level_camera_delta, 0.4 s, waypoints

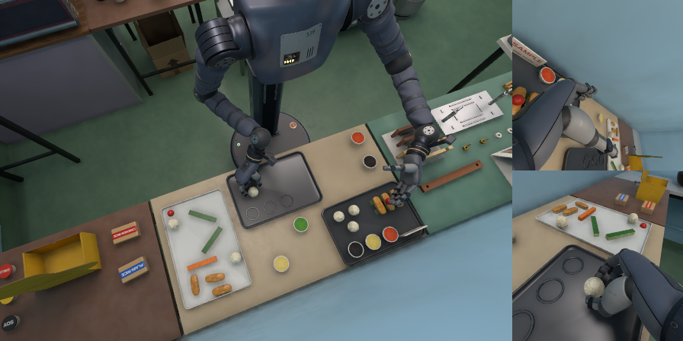R -25 1003 242, 26 87 -43, -85 -1 -52, 20, tips 15 22 124, 15 70 125, 6 44 66, -10 41 59, -22 41 53. L 422 819 214, -92 -9 -39, -33 -36 87, 96, tips 15 12 123, 21 -106 124, 4 -106 125, -13 -107 122, -28 -104 102. Base. Camera 1041, -1 95 31, 100 1 0

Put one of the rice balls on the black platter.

R500504500500500500485t500502500i501497499m500500500r500500500l500500500 B500500500
